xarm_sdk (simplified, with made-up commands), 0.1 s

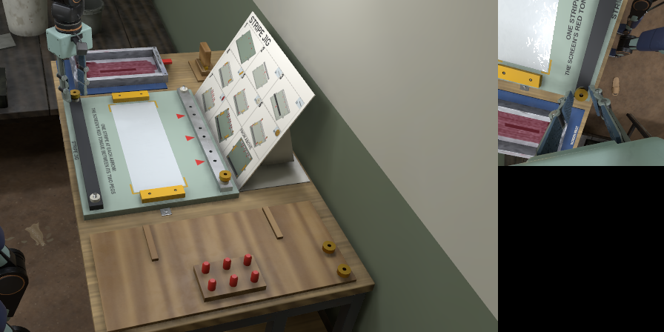R 318 355 63, 1 1 -100, -86 -51 -1, 39. Base. Camera 241 -1023 943, 32 71 -63, 94 -32 12
arm.set_servo_cartesian([318.0, 355.3, 62.8, -179.5, 0.1, -59.2])
arm.set_gripper_position(239)
base.move(0.0, 0.0, 0.0)

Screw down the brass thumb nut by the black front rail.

arm.set_servo_cartesian([318.0, 355.3, 62.8, -179.5, 0.1, -32.2])
